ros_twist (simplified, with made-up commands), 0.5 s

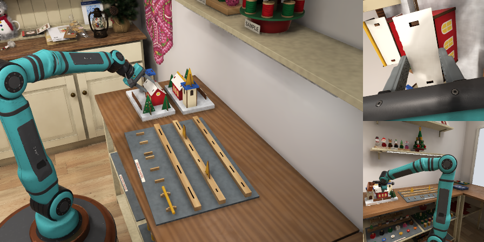R 676 134 117, 68 -19 -71, -68 19 -71, 49. Base. Camera -140 -1181 893, 51 66 -54, 78 -62 -2

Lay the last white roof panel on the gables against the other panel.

twist: {linear: {x: 0.006, y: -0.001, z: -0.005}, angular: {x: 0.00, y: 0.00, z: 0.00}}
gripper: {position: 0.039}
cmd_vel: {linear: {x: 0.000, y: 0.000}, angular: {z: 0.000}}
